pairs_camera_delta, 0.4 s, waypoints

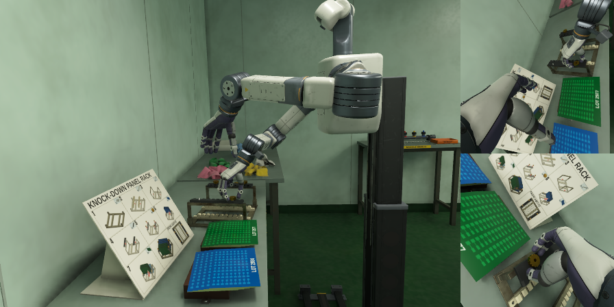R 9 169 1325, 5 98 17, -94 10 -31, 33, tips 15 22 124, 24 70 125, 6 71 125, -10 41 60, -22 40 54. L -20 -6 1037, 4 98 17, 57 11 -81, 96, tips 15 12 123, 21 -106 124, 4 -106 125, -13 -107 122, -28 -104 102. Base. Camera 1336, -5 -99 -16

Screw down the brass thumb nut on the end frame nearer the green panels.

R: position x=+0 y=-1 z=+0 rotation rx=-2.5 ry=-46.6 rz=-8.0 thumb thumb_x=+0 thumb_y=+1 thumb_z=+0 index index_x=+0 index_y=+0 index_z=+0 middle middle_x=+0 middle_y=+0 middle_z=+0 ring ring_x=+0 ring_y=+0 ring_z=+6 little little_x=+0 little_y=-1 little_z=+5 | L: position x=+0 y=+1 z=+0 | base forward=+0 left=+0 turn_left=+0.0
